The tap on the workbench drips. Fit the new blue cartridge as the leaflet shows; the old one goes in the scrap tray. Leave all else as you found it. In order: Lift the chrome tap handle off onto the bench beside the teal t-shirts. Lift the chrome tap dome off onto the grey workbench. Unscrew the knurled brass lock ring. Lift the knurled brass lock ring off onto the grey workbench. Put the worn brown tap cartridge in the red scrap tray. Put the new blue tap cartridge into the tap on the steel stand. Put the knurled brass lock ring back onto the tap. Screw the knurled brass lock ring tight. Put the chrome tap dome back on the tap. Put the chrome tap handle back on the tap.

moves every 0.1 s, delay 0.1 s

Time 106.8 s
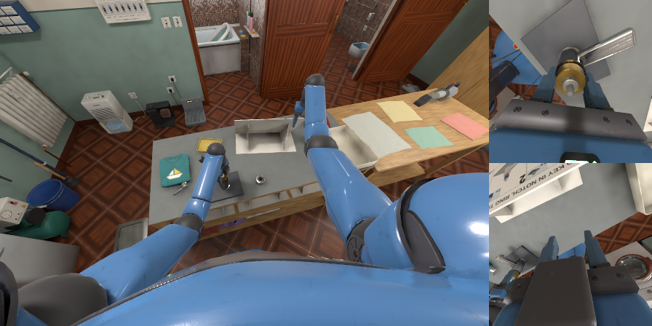C556 R574653413500600500599500485049e563604335 L471696359500600500552500586048e455641281

L501500500501555500500
L500500500501554500500
L500500500500551500510
L500500500500532500500
hold
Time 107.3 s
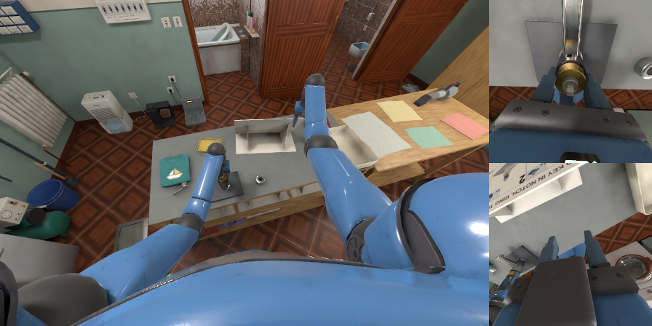C556 R574653413500600500599500485049e563604335 L471696359500600500600500505048e455641281

hold
hold
hold
L500500499500496500500
L500500499500477500500
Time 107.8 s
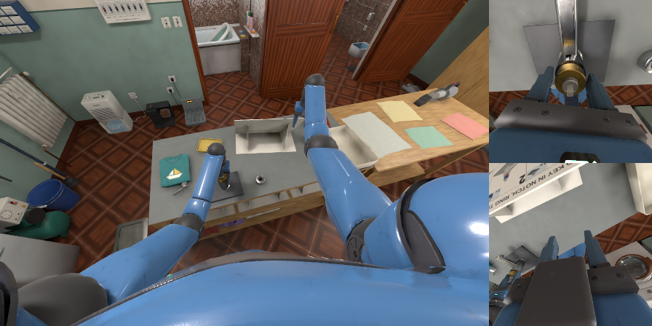C556 R574653413500600500599500485049e563604335 L471696359500600500600500503058e455641281

L500499500501457500500
L500499500501447500500
L500500500500445500500
L500500500500445499500
L500500500500446499500
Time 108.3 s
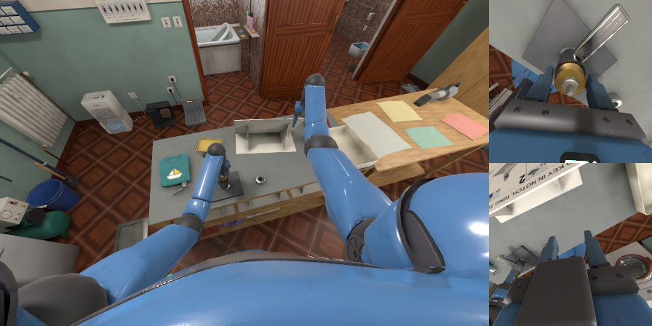C556 R574653413500600500599500485049e563604335 L471696359500600500555500584058e455642280

L500500499500446500500
L500499499500445500500
L500499499500445500500
L500500500500446500500
L500500500500446500500
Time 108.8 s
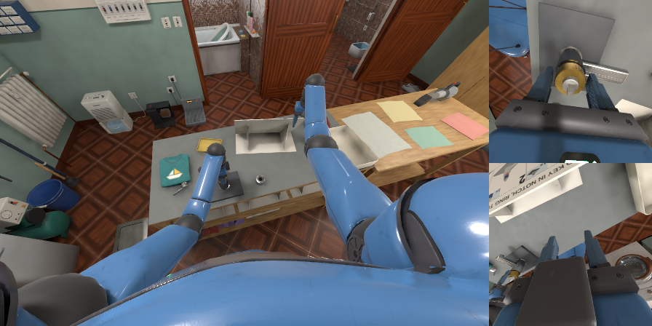C556 R574653413500600500599500485049e563604335 L471696359500600500456499590058e455642280

L500500500500445500500
L500500500500445499500
L500499500500446499500
L500499500500446500500
L500500500500445500500
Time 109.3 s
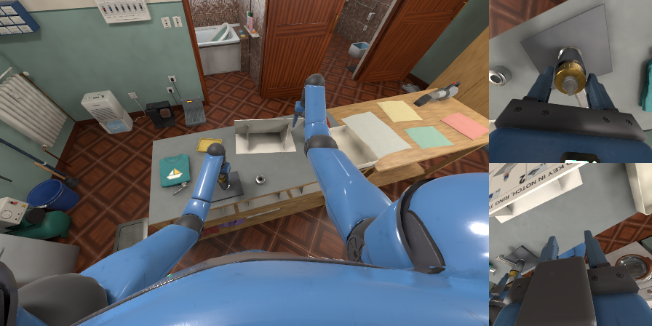C556 R574653413500600500599500485049e563604335 L471696359500600500401500517058e455642280

L500500499500445500500
L500500499500446500500
L500499500500446499500
L500499500500445499500
L500500500500445500500
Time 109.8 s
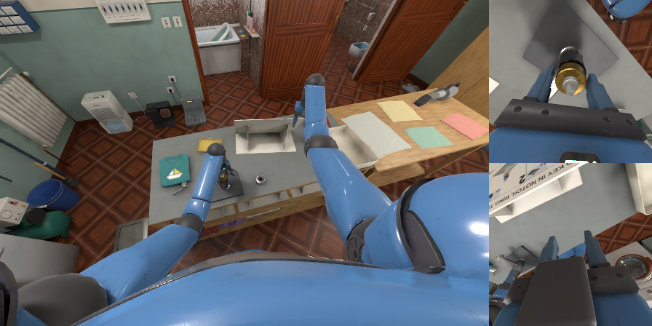C556 R574653413500600500599500485049e563604335 L471696359500600500436500423058e455641280

L500500499500445500500
L500499499500446500500
L500500500500446500500
L500500500500445500500
L500499500500445500500
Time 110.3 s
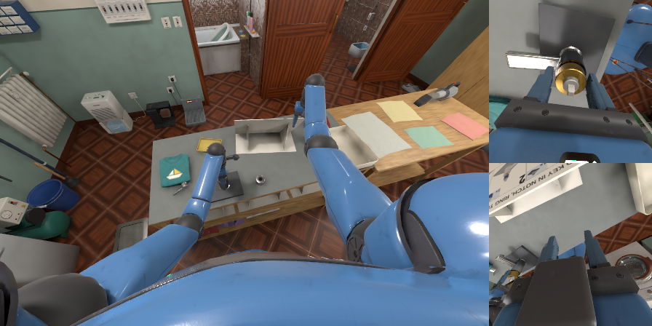C556 R574653413500600500599500485049e563604335 L471696359500600500534500406058e455641280

L500499500500445500500
L500500500500449500500
L500500499500469500500
L500500499501490500500
hold
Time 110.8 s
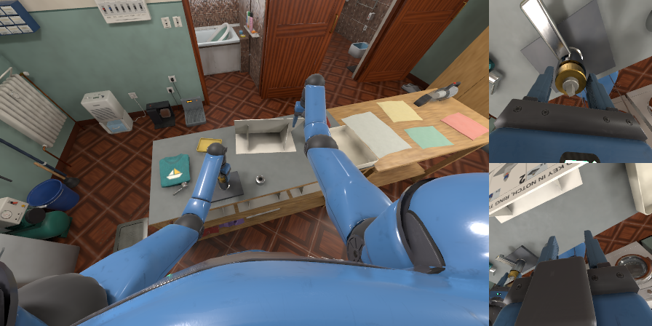C556 R574653413500600500599500485049e563604335 L471696359500600500591500459058e455641281

L500499500500500500460
L500499500500500500460
L500500500500500500460
hold
hold
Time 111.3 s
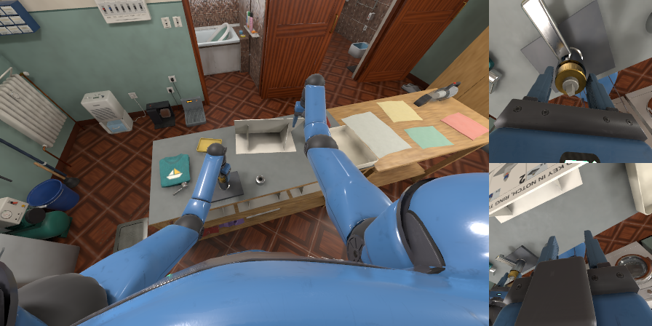C556 R574653413500600500599500485049e563604335 L471696359500600500591500460051e455642280

L500499500500500500460
L500499500500500500490
L500499500500500500490
L500499500500500500490
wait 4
R489512490500500500526 L500499500500523500500
R478525479 L500499500500547500500
R473532474 L500499500500554500500
R472532474 L500499500500554500500
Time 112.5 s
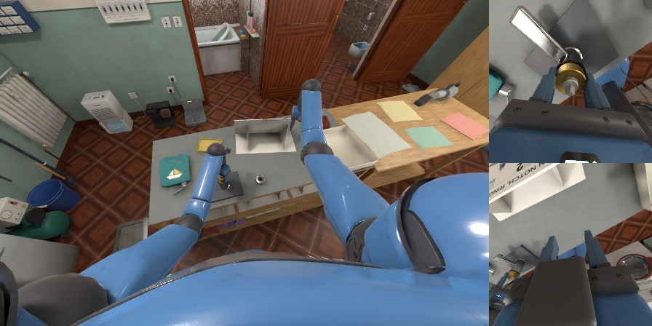C556 R569658409500600500599500485055e560612330 L471696359500600500572500431048e455642280

R471533474 L500499500500555500500
R472532474 L500499500500555500500
R472532474 L499499500500555500500
R472532474 L499499500500555500500
R472533474 L500499500500555500500
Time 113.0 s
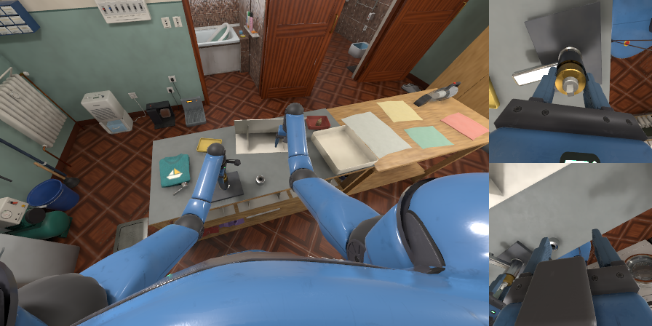C556 R553676395500600500599500485075e553630316 L471696359500600500476500403048e455641280

R472532474 L500499501501554500500
R472532474 L500499501501554500500
R472532474 L500499501501555500500
R472532474 L500499501501555500500
R472532475 L500499501501555500500
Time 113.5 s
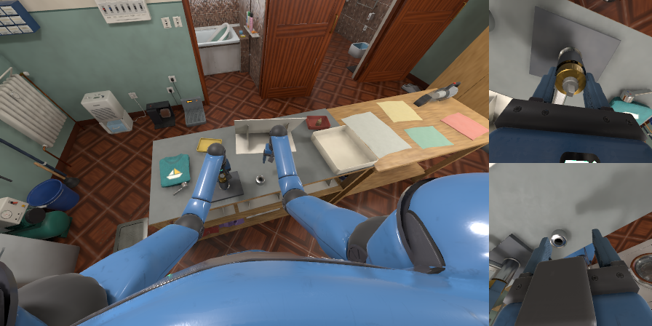C556 R538694380500600500599500485075e547640301 L471696359500600500404500471048e455641281

R473531476 L500499501501555500500
R476527478 L500499501501555500500
R486516486 L500499501500555500500
L500499501500554500500
L500499501500554500500
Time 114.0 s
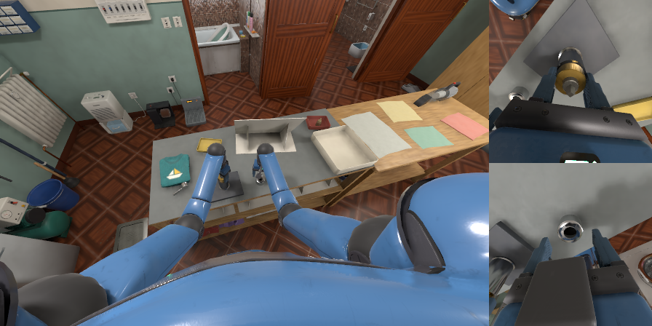C556 R525709368500600500599500485075e544645291 L471696359500600500427500569048e455641281

L500499501500555500500
L500499501500555500500
L500499500500555500500
L500499500500555500500
R500500500 L501499500500554500500
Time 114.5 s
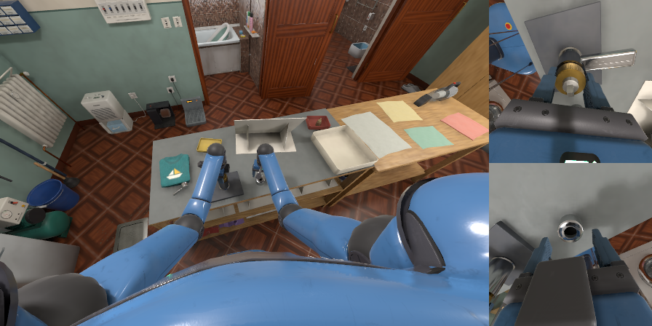C556 R525709368500600500599500485075e544645291 L471696359500600500523500597048e455641280

L500499500500554500500
L500499500500555500500
L500499500500555500500
L500499500500551500510
L500499500500532500500
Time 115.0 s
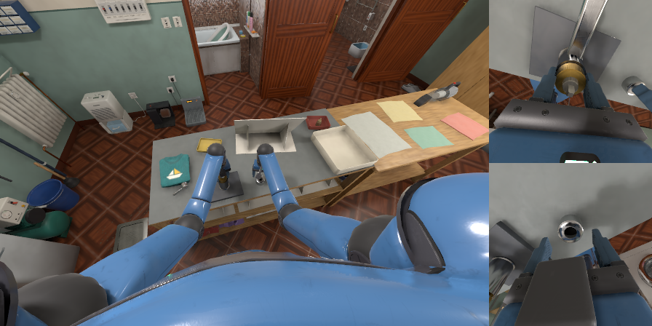C556 R525709368500600500599500485075e543645291 L471696359500600500598500520048e455641280

hold
hold
L500499500500500500500
hold
L500500499500497500500
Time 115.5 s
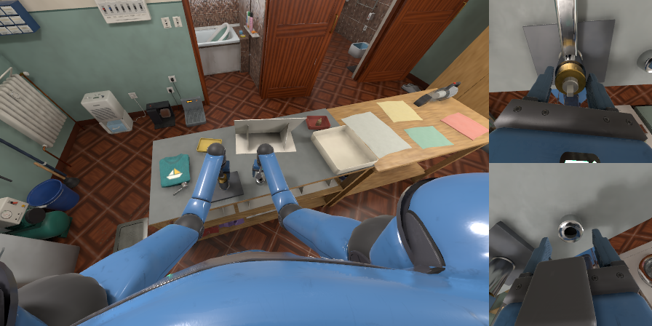C556 R525709368500600500599500485075e544645291 L471696359500600500600500501058e455641280

L500500499500479500500
L500500500500461500500
L500500500500453500500
L500500500500452500500
L500500499500452500500
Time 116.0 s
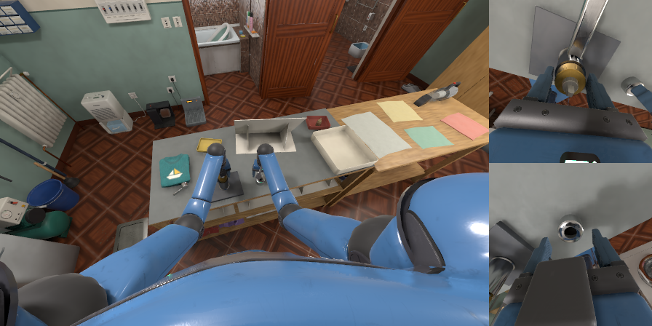C556 R525709368500600500599500485075e544645291 L471696359500600500587500549058e455641281

L500500499500452500500
L500500500500452500500
L500499500500451500500
L500499500500451500500
L500500500500455500500
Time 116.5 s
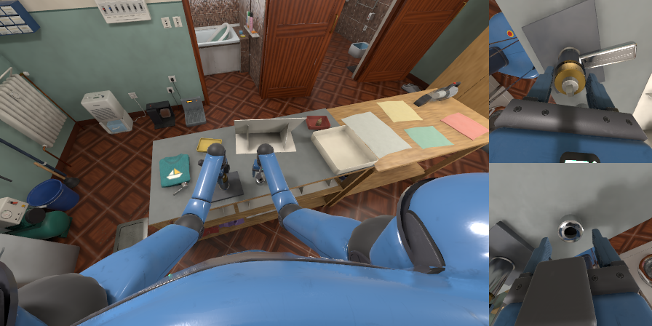C556 R525709368500600500599500485075e544645291 L471696359500600500514500599058e455641280

L500500500500472500500
hold
hold
L500500499500500500460
L500500499500500500460
L500499500500500500460
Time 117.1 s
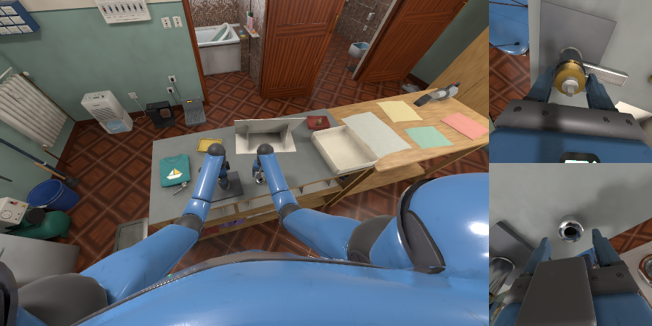C556 R525709368500600500599500485075e544645291 L471696359500600500471500596058e455641280

hold
L500500500
L500500500500500500460
L500500500500501500490
L500500500500501500490
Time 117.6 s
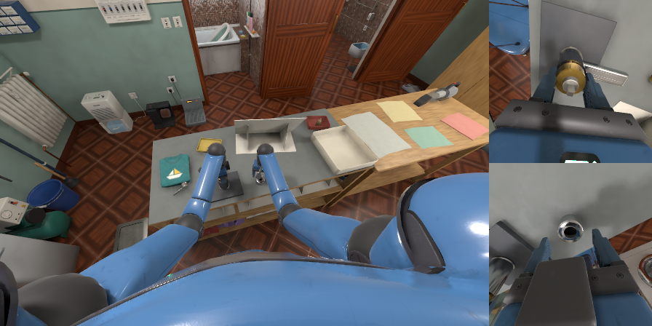C556 R525709368500600500599500485075e544645291 L471696359500600500471500596048e455641281

L500500500500500500490
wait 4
L500500500500523500500
L500500500500546500500
L500500500500554500500
L500500500500554500500
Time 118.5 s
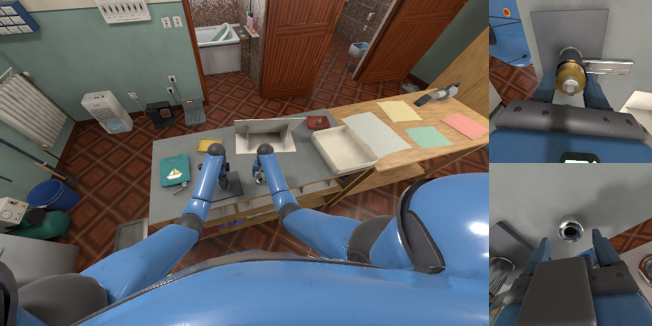C556 R525709368500600500599500485075e544645291 L471696359500600500505500600048e455641281

L500500500500554500500
R500502500 L500500500500554500500
R499511499 L500500500500547500500
R499521498 L500500500500539500500
R499525498 L500500500500533500500
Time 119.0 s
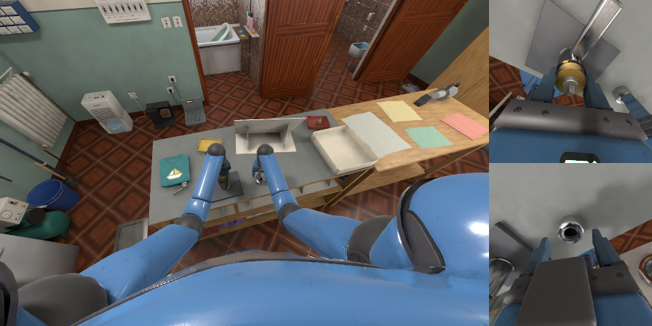C556 R525711368500600500599500485075e543645291 L471696359500600500586500551048e455641280

R500525499 L500500500500528500500
R500520500 L500500500500523500500
R500513500 L500500500500519500500
R500507500 L500500500500513500500
hold
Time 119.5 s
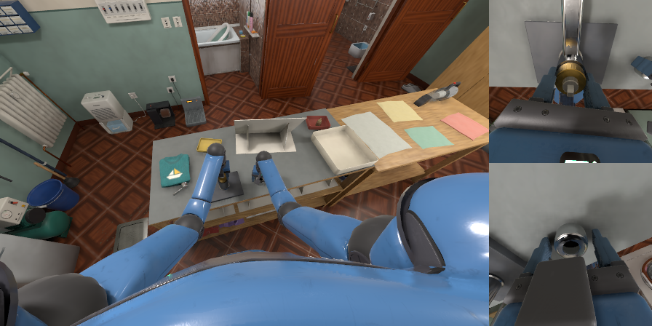C556 R525723368500600499599500485075e543644293 L471696359500600500600500508048e455641280

hold
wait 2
R500499499500500500460 L500500499500503500520
R500499499500500500460
R500500500500500500460
R500500500 L500500499500502500500
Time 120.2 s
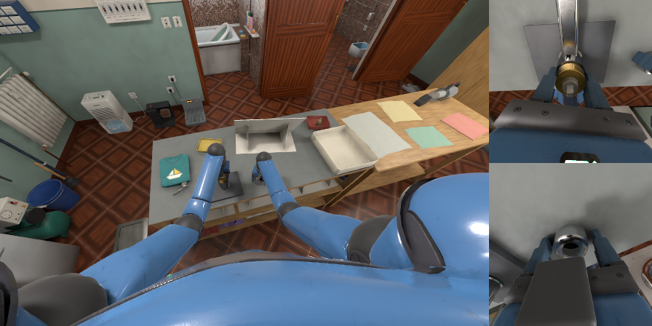C556 R525723368500600500599500485075e543644292 L471696359500600500600500503048e455641280

R500499500500500500460
R500499499500500500490
R500498500500500500490 L500498500
R500487500500500500490 L500489500
R498473500 L500479500500500500464
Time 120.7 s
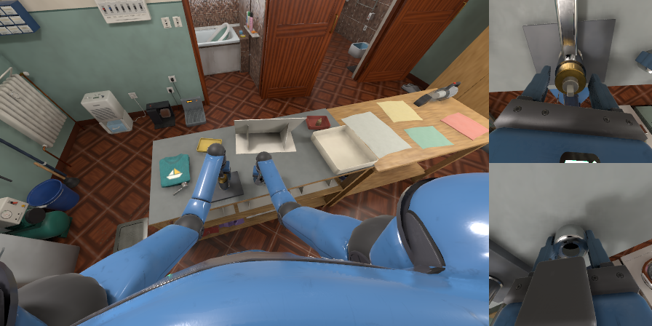C556 R525723368500600500599500485054e543644293 L471696359500600500600500502068e455642280

R490466498 L500474500
R481464496 L498472499500498500500
R473464495 L488474498500489500500
R468465495 L475478497500478500500
R466465495 L466488495499470500500
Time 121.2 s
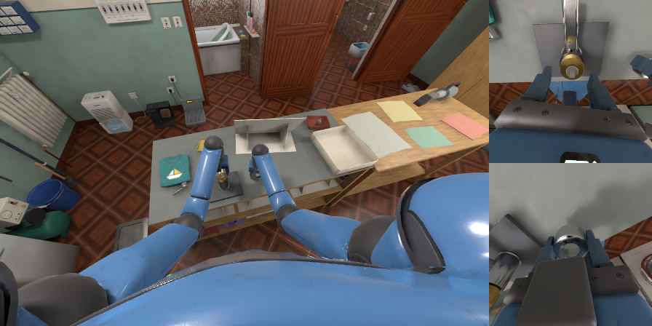C556 R517705367500600500599500485054e541645290 L469683358500600501600500509057e454641281

R466465494 L461498494499465500500
R466466494 L460505494500463500500
R466466494 L460509494500463500500
R464469494 L460514494500463500500
R462474493 L460518494500463500500
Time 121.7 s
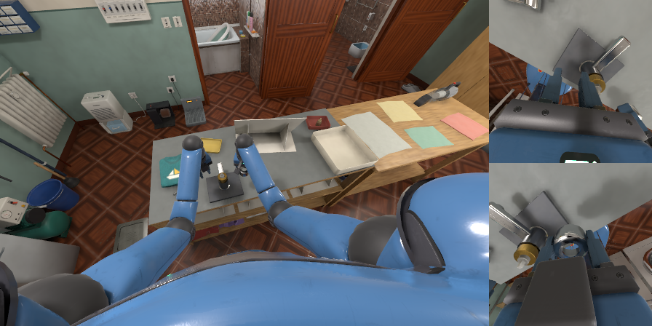C556 R497684363500600500599500485054e531642294 L446683355500600500569500573032e445644277

R458484493 L460520494500464501500
R455494493 L460521494500464501500
R458498493 L461521494500463500500
R465499494 L461521495500463500500
R480499496 L460521495500463500500
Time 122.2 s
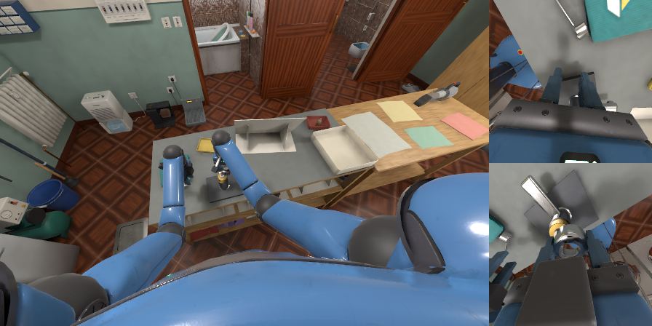C556 R474679359500600500599499485054e520636297 L424694352501600500504500600032e438645274

L460520494500464501500
L463519494500465501500
L467517495500469501500
L480510497501481500500
hold
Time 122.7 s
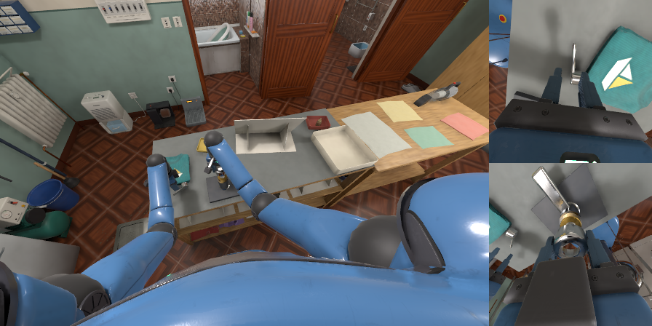C556 R471678359500600500599500485054e519636297 L405704349500600500447500585032e432644274

hold
hold
hold
L500500499
R500507500
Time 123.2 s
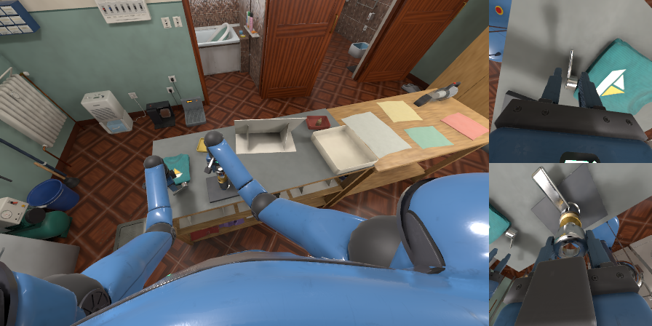C556 R471679359500600500599500485054e519636297 L404705349500600501443500582032e432644274

R500518500
R500525499
R500526500
R500523500
R501518500
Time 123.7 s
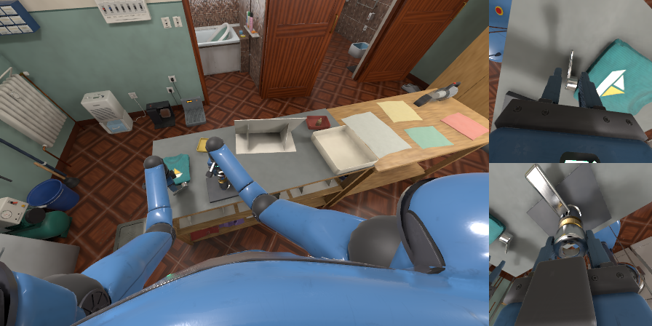C556 R471690359500600499599500485054e520636296 L404705349500600501443500582032e432644274

R500515500
R500515500
R500514500
R500514499
R500514500
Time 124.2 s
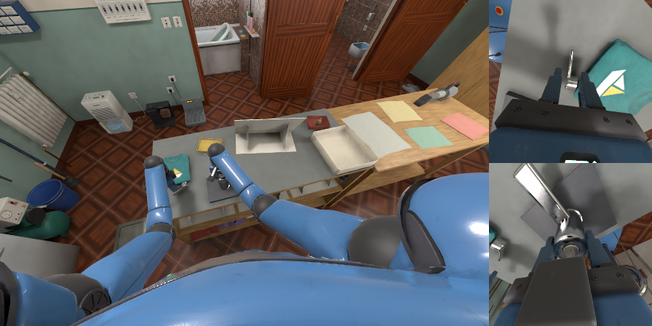C556 R471697359500600499599500485054e520637296 L403705349500600501443500582032e432644274

hold
R500515500 L499502503499500500500
hold
hold
hold
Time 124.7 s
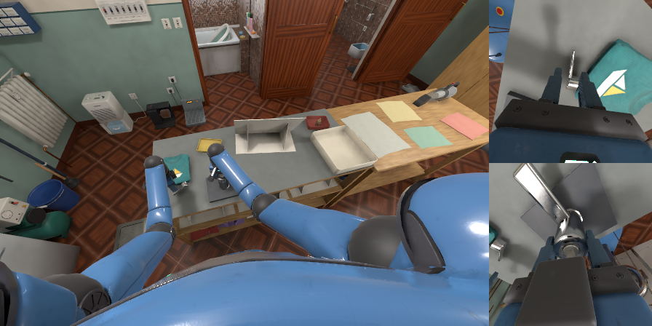C556 R470697360500600500599500485054e519636298 L403705350500600500443500582032e431644275

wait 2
L498502505
L497503506
R500515500500500500500
hold
L499502503
hold
R500513500
R500506500
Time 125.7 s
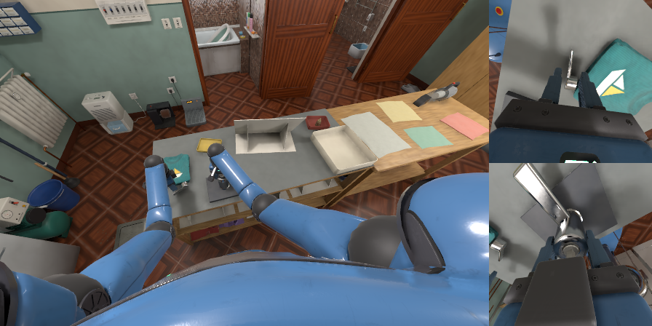C556 R470697360500600500599500485054e519636298 L403705351500600500443500582032e431644276

R500499500
R500498500
R500497500
hold
hold
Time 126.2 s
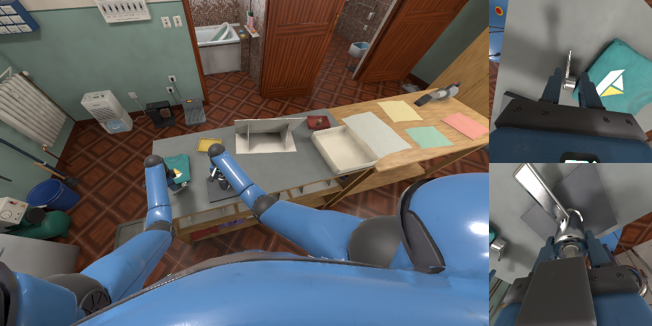C556 R471697358500600500599500485054e520637295 L403705350500600500443500582032e431643275

hold
hold
L501500498
L502499497
L502498497
L501499498
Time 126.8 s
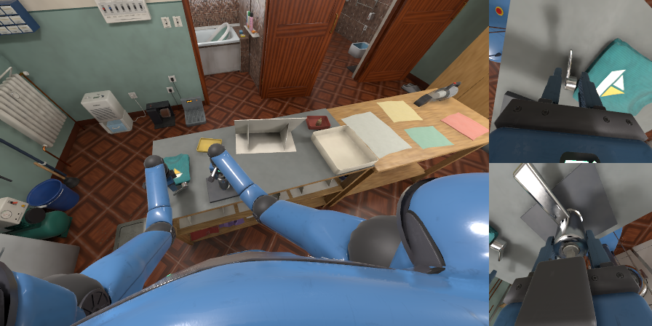C556 R471697358500600500599500485054e520637295 L404705349500600500443500582032e432644274

hold
hold
hold
R500500500 L499511498500498500500
R500503500 L497523497500497500500
R500504500 L496529496500497500500
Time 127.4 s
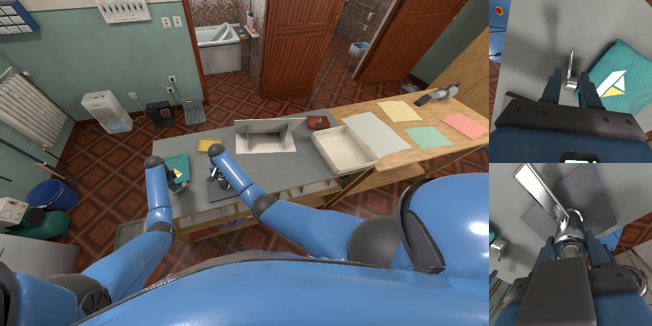C556 R471697359500600500599500485054e520637296 L403707349500600500442500581032e432644274

L497531498500497500500
L498528499
L499521500
L499512500
hold
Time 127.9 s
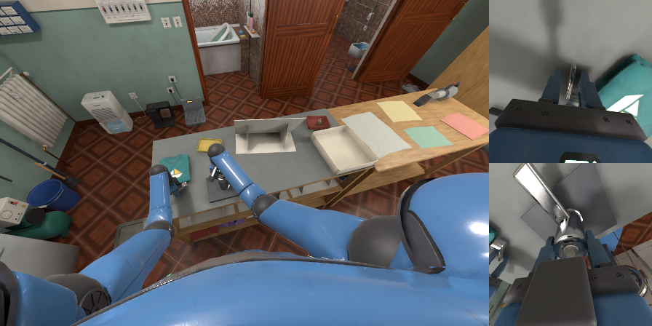C556 R471697359500600500599500485054e520637296 L402722348500600500439500579032e430643276

L500500501
hold
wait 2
L499501501
hold
hold
